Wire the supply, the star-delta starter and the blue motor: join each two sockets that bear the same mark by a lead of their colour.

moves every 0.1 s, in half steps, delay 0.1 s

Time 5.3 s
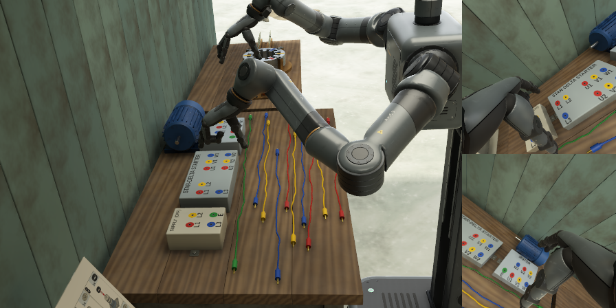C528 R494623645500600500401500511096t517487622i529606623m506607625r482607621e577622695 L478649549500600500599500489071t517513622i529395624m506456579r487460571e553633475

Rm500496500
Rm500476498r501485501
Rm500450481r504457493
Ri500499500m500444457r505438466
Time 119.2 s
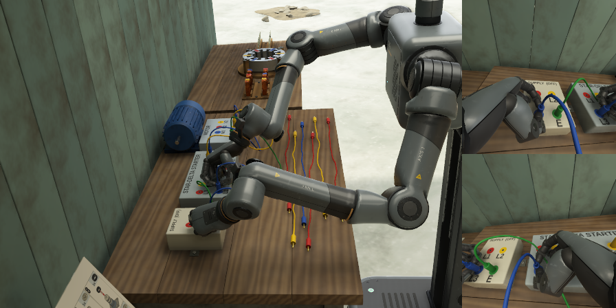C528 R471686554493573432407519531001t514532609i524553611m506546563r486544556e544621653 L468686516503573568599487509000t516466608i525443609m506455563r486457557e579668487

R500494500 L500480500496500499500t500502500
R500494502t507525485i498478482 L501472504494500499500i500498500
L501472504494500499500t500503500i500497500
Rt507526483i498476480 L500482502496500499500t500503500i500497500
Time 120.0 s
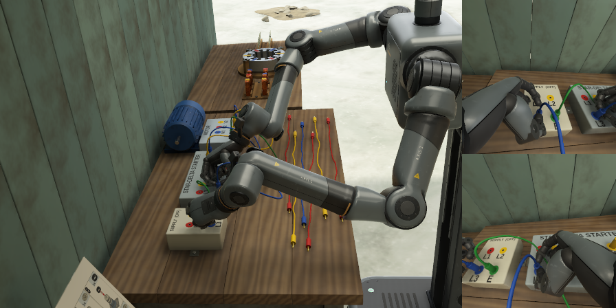C528 R471685554493574433407520531000t512533609i524553611m506546563r486544556e544621653 L468680516504576564598486510005t516470608i525439609m506456566r487458559e577666485

Lm500500505r500501505
Rt509526484i498478480m500499501r500499501 Lt500495500i499505500r500501505
Rt507514492i499490489m500499505r500498504 Lr500501503
Rt506500497i501506496m500499509r500498506 L502502500i499505500
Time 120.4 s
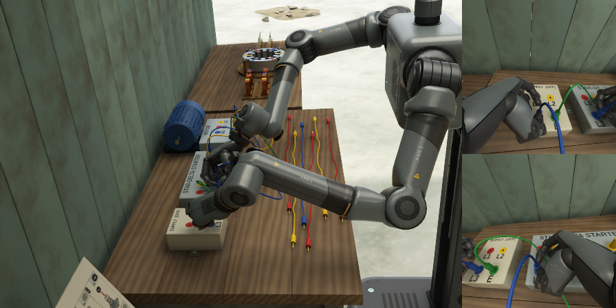C528 R471685554493574433407520531000t512533609i524553611m506545563r486543556e544621653 L468680516504576565598486510003t517468608i525439609m506457574r487459565e577666485

R500498500t505495499i501512498m500501508r500497508 Lt500502500i499505500
R500498500t504494499i501513500m500500506r500499507 Li500505500
Rt503494499i501509501m500499504 Li500505500
Rt501497499i500502500m500499503 Lt501495498i500504497
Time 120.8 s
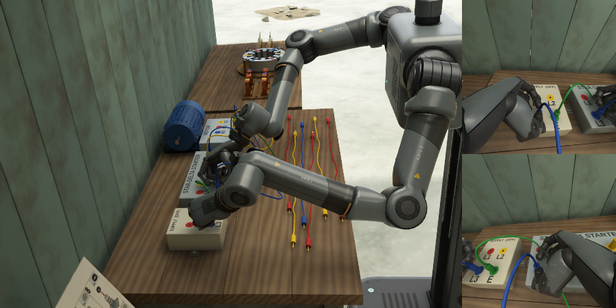C528 R471685555493573432407519531009t517529608i525563609m506545572r487540565e544621653 L468680516504576565599486510000t517467608i525446609m506457574r487460567e577666485

R501502498t500500499 Lt503483492i499513490m500500498r500500498
Rt499501500 L502500500t505473484i499520482m500500497r500500497
L502502500t505472482i498523479m500500497
L500514500t506473483i498524478m500500497r500500497
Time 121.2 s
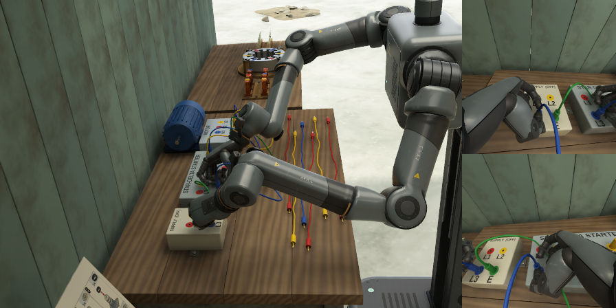C528 R471685554493573433407520531011t518527607i526565608m506544575r487541567e544621653 L468680516504576565599486510000t516464606i524447609m506457573r487460565e577666485

L497528497i498524479m500500497r500500497
L499538496m500500497
L499540494m500500497r500500497
L499540494
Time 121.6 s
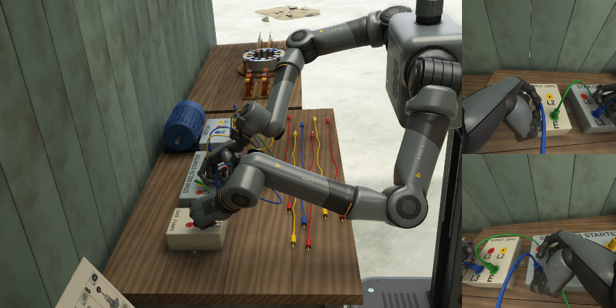C528 R472685555493573432407519531011t517527607i526565608m506544575r487541567e544621653 L468681516503576565599487510000t515462605i524448608m506457569r487460561e578666486

L499540494499500496500t507475485i498524480m500500497r500499497
hold
hold
Lm500499498r500499498
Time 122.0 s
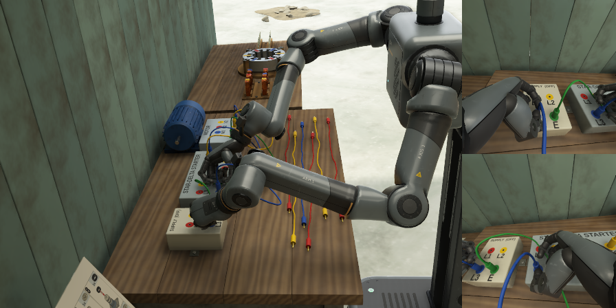C528 R472685555493573432407519531011t517527607i526565608m506544575r487541567e544621653 L468682516503577564599488510000t515462605i524448608m506456566r487459558e578666486

L499538494r500499499
L499520496t506482491i499517487m500500501r500500501
L500504500t504495499i500503497m500500506r500501505
L500500500t503506502i501493500m500499508r500501505
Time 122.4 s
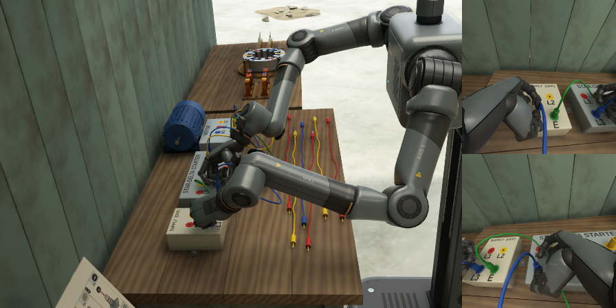C528 R472685555493573432407519531011t517527607i526565608m506544575r487541567e544621653 L468681516504577564599487510000t515461605i524448608m506456564r487458557e578666486

Lt503508503i501491501m500499507r500501506
R501498504 L500498502t502509503i501491501m500500505r500501506
L498494500t500504501i500495501m500501503
L497494497i500499500m500501502
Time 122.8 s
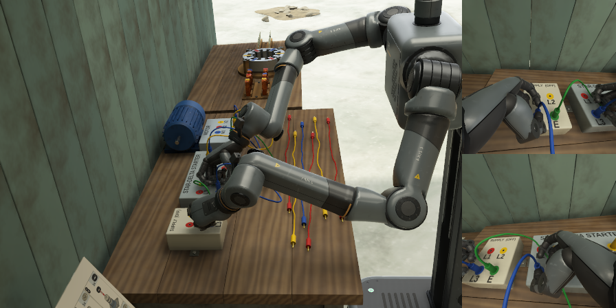C528 R471685554493574433407520531011t517527607i526565608m506544575r487541567e544621653 L468681516504576564598486510004t518468608i525439609m506455573r487460564e578666485

L499496494i500501500
Lt500499500
L500498500
hold
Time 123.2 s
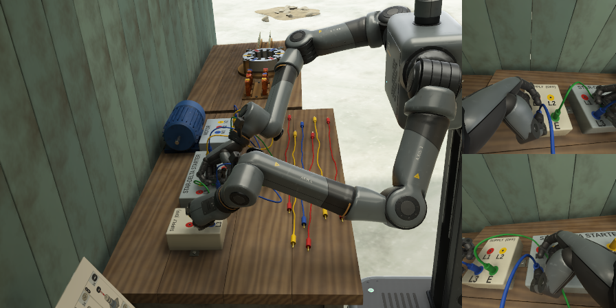C528 R471685555493574433407520531011t517527607i526565608m506544575r487541567e544621653 L468681515504576564599486510005t517469608i525438609m506456575r487460567e578666485

hold
hold
hold
R502482500 L500486500t499504500i500497500
R502462501e495470505 L500470498
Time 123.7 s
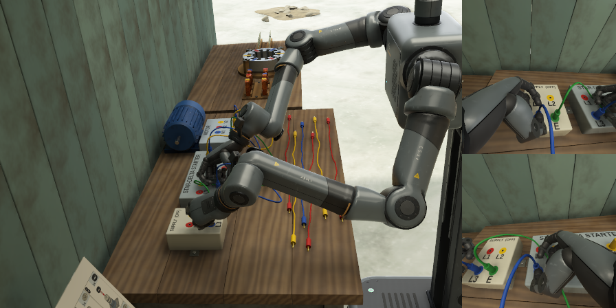C528 R471685555493574433407520531011t517527607i526565608m506544575r487541567e544621653 L468680516504576564599486510005t518469608i525438609m506456575r487460567e577666485

R500434510e495450514 L500446492t500503500
R502414516e499438523 L500432484
R505412519e504440528 L498430476
R505426523e508450527 L498442476e488486491
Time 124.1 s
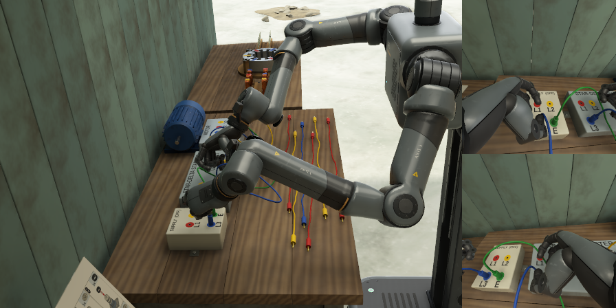C528 R471672556493573432407520531011t517527607i526565608m506544575r487541567e544611657 L468670514504577564599486510009t517472608i526436609m506456575r487460567e575663483

R503456520 L497466480e488486491
R499482513 L497486488
hold
L500500498
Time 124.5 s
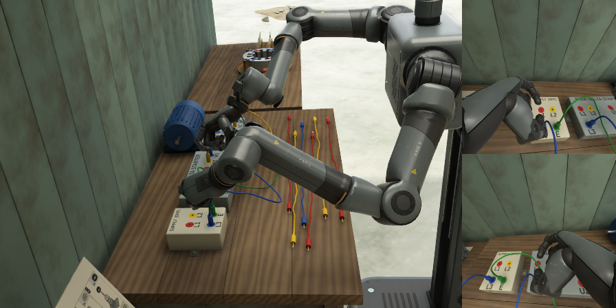C528 R472661561493573433407520531011t517527607i526565608m506544575r487541567e545604661 L467661509504577564599486510009t517472608i526435609m506456575r487460567e572660481

R502500500
hold
R500500502 L500500500
L499500502
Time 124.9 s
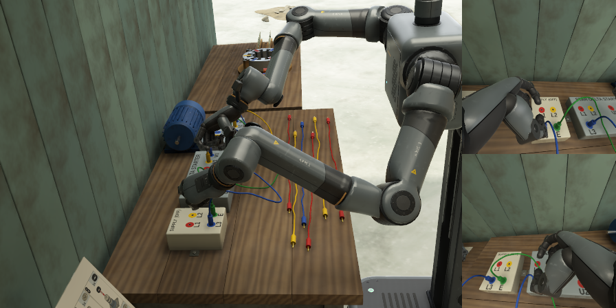C528 R472661561493573433407520531011t517527607i526565608m506544575r487541567e546604661 L467661509504576564599486510009t517472608i526435609m506456575r487460567e572660481

hold
R500502502 L500500500
hold
R500500500
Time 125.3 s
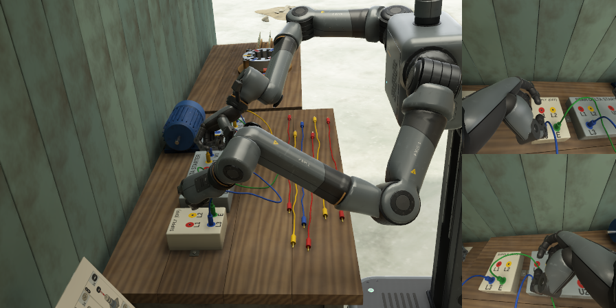C528 R472662561493574433407520531011t517527607i526565608m506544575r487541567e546604661 L467661509504576564599486510009t517472608i526435609m506456575r487460567e572660481

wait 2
B496500501
B483500501
B468500500
B458500500
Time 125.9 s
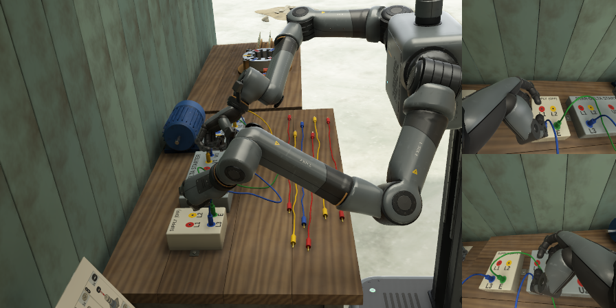C528 R474662560494573432407520531011t517527607i526565608m506544575r487541567e548604661 L469662509505577564598485510009t517472608i526435609m506456575r487460567e575660480

B459500500
B467500500
B482500500
hold
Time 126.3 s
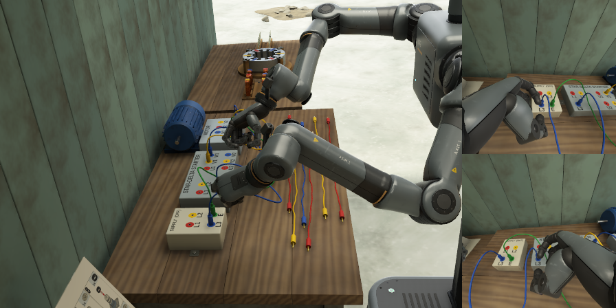C528 R494660558493573433407519531011t517527607i526565608m506544575r487541567e565604659 L489660507503576564599487510010t517472608i526435609m506456575r487460567e592660478

hold
hold
hold
hold
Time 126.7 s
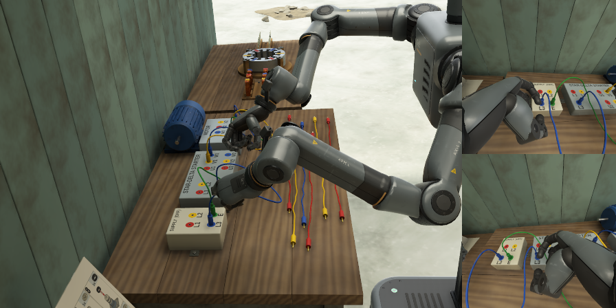C528 R492662558494574433407520531011t517527607i526565608m506544575r487541567e566604659 L487662507505576564598486510010t517472608i526435609m506456575r487460567e593660478

hold
hold
hold
hold
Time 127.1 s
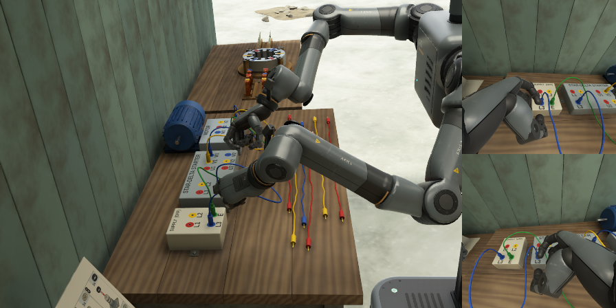C528 R493662558493574433407520531011t517527607i526565608m506544575r487541567e566604659 L488662507504576564598486510010t517472608i526435609m506456575r487460567e593660478

hold
Le492512520
Le483526549
Le476530565
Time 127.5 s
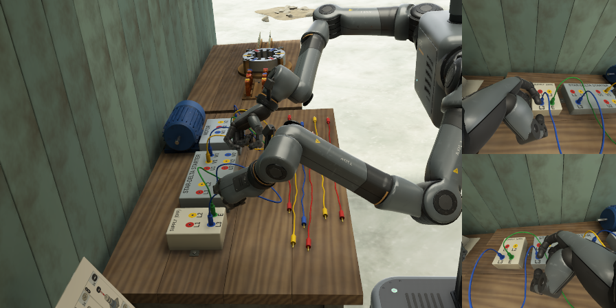C528 R493661558493574433407520531011t517527607i526565608m506544575r487541567e566604659 L488661507504577564599486510010t517472608i526435609m506456575r487460567e592661480

Le473526570
L500498502e471518570
Le471512570
Le471506568
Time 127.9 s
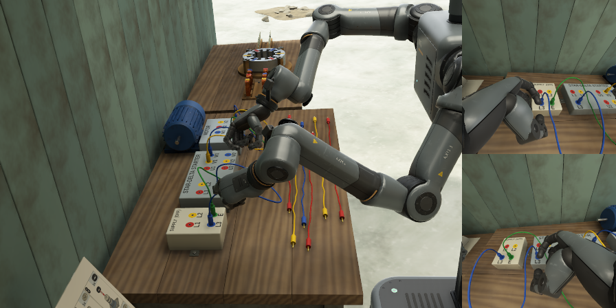C528 R493662558493574433407520531011t517527607i526565608m506544575r487541567e566604659 L488661507504576565599486510010t517472608i526435609m506456575r487460567e587667495

Le471500568
Re500512502 Le474496557
Re504546507
Re508572508
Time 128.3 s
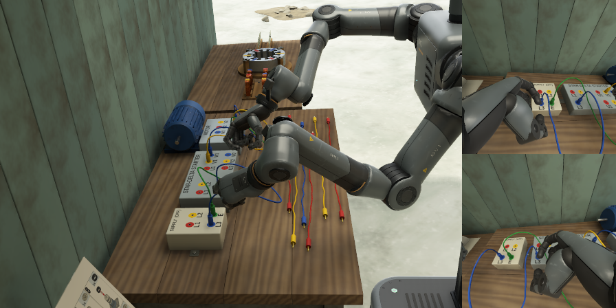C528 R493662558493573432407520531011t517527607i526565608m506544575r487541567e566605659 L488661507504576565598486510010t517472608i526435609m506456575r487460567e581667510

Re511580504
Re514582497 L500500500
Re516584490
Re519584483
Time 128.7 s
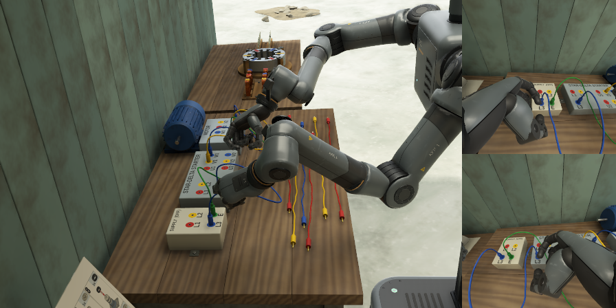C528 R493661558494574433407520530011t517527607i526565608m506544575r487541567e569622660 L488661507504576564598486510010t517472608i526435609m506456575r487460567e580667510

Re521582477
Re525582467
R500500500e528576461
R501502504e524560464 L500500500498500500500
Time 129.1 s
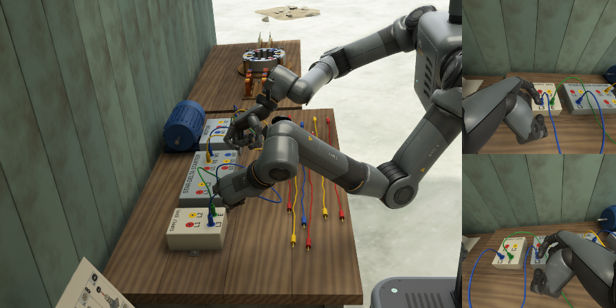C528 R493661558494573432407520530011t517527607i526565608m506544575r487541567e573640655 L488662507504576564598486510010t517472608i526435609m506456575r487460567e580667510

R504500507504500501500e512530483 L500500502496500501500
R509498512510500500500 L501498506490500502500e506504490
R515496521518500498500 L503498512484500502500e510504489
R522498532524500498500 L504498516478500501500
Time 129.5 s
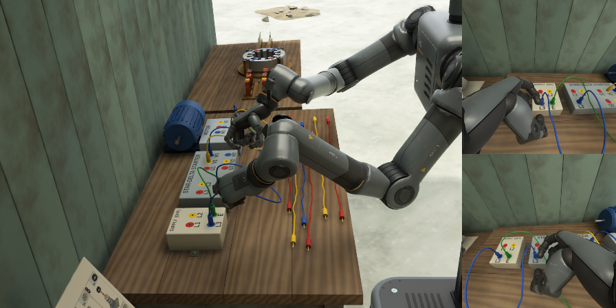C528 R494662560494576435407519531011t517527607i526565608m506544575r487541567e576647651 L488661507503579561599487511010t517472608i526435609m506456575r487460567e581667509

R528498541528500498500 L505496519472500502500
R535498553530500497500 L506496525470500503500
R542496564532498497500 L513498528470502503500
R551498576532498497500 L521498530470502503500
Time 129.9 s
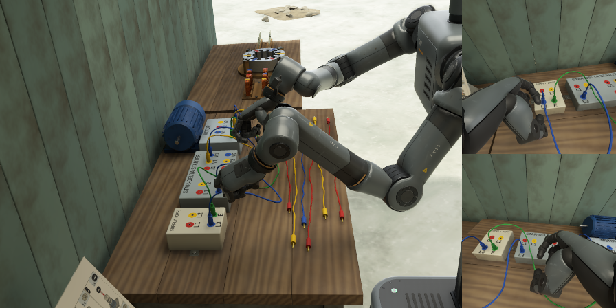C528 R500661569495588452407514534011t517527607i526565608m506544575r487541567e576644655 L489661511502589545599491513010t517472608i526435609m506456575r487460567e583668509

R557498587532498497500e520482559 L529498534470500505500
R564498598532500497500e530482569 L537498536468500505500
R571500609532500497500e542482574 L547498536468500503500
R577500618534498496500e556480583 L556498536469500501500
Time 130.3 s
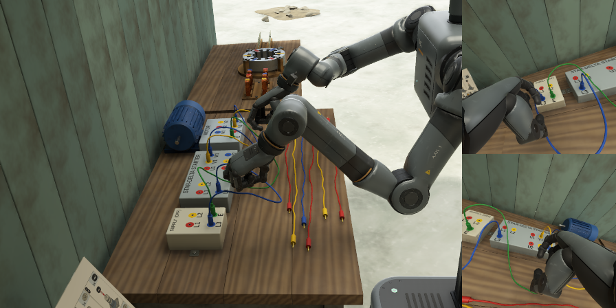C528 R512661589497597474407507536011t517527607i526565608m506544575r487541567e581641668 L495661517499597522599498514010t517472608i526435609m506456575r487460567e588672509

R578500624534498496500e567474583 L562500535472500502500
R575500618530500497500e574470579 L565500532472502502500
R563502596526500496500e566468563 L559500525476502502500e530514505
R554504582524500497500 L552502521480500501500
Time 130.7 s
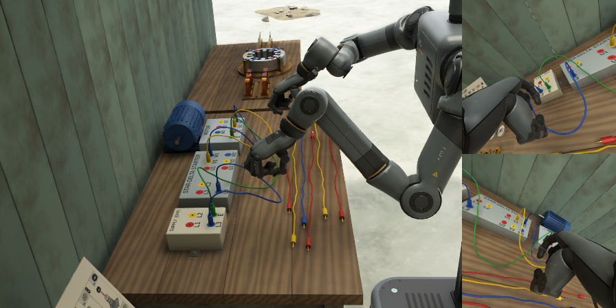C528 R529661616498600497407499536011t517527607i526565608m506544575r487541567e596636686 L508661524496600499599504514010t517472608i526435609m506456575r487460567e596675507

R545504572520498497500e566518528 L547502518484500500500
R540506565518498498500e576608482 L544502512484500500500
R539508561516500498500e582658440 L542502511485500499500
R539512563516502498500e587650414 L540502511486500501500
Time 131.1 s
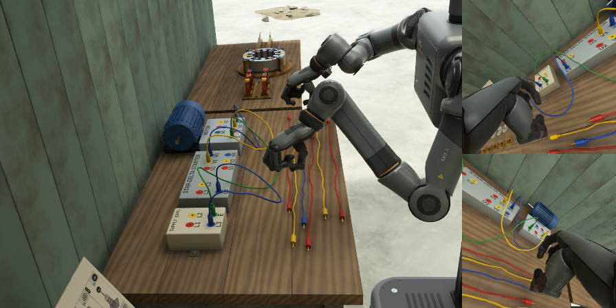C528 R540662632500599513406495534011t517527607i526565608m506544575r487541567e611642691 L519661527495599485599507513010t517472608i526435609m506456575r487460567e602678507

R539512563518502498500e588626401 L539502509486500501500
R549520577522500497500e608616372 L552508511480500501500e531506493
R561532595530500497500e633602338 L569516513472500502500e544508488
R567544601534502496500e642562350 L577526513470500503500e561510488
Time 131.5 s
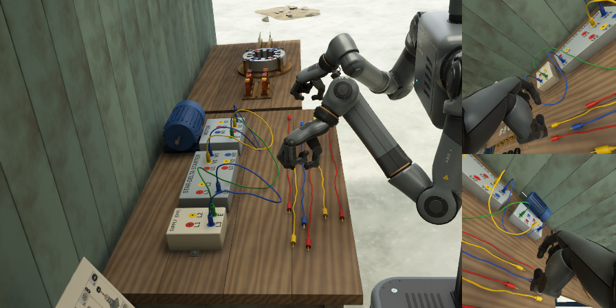C528 R549664647501597525406492533011t517527607i526565608m506544575r487541567e631671669 L529662529493596473599510512010t517472608i526435609m506456575r487460567e608679505

R563548592536502496500e634514403 L572536510470500503500e575510497
R553554578536500498500e624482461 L561546506469500501500e585508503
R543558568534500498500 L550556505469500501500e589502504
R536558557534498496500 L544562502469500501500e589496504
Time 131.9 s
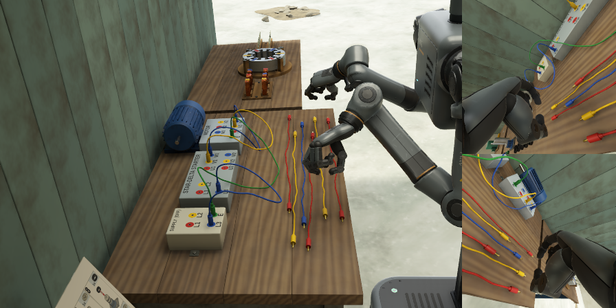C528 R562674668503588548406486531011t517527607i526565608m506544575r487541567e660677647 L544669530491587451598516509010t517472608i526435609m506456575r487460567e624680503

R529554545533498499500 L535562500470502503500e579492504
R522550532531500499500 L527560500470502503500e555492497
R515542521528500498500 L518552500474500502500
R507534511522500497500 L510544500480500501500
